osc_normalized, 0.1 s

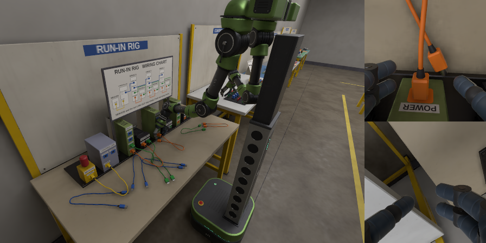R 347 -448 244, 41 8 -91, 41 87 26, 23, tips 0 -21 146, 12 20 147, -12 19 146. L 535 228 54, 13 -4 -99, 6 100 -3, 63, tips 0 40 145, 12 -40 147, -12 -40 147. Base. Camera -258 1066 843, 50 -71 -50, -80 -60 5

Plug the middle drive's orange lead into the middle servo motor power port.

[0.000, 0.000, 0.000, 0.000, 0.000, 0.000, 0.64, 0.000, 0.000, 0.000, 0.000, 0.000, 0.000, 0.000, 0.000, 0.000, -0.022, 0.017, -0.028, 0.023, -0.040, 0.021, -0.01, 0.000, 0.000, 0.000, 0.000, 0.000, 0.000, 0.000, 0.000, 0.000, 0.000, 0.000, 0.000]
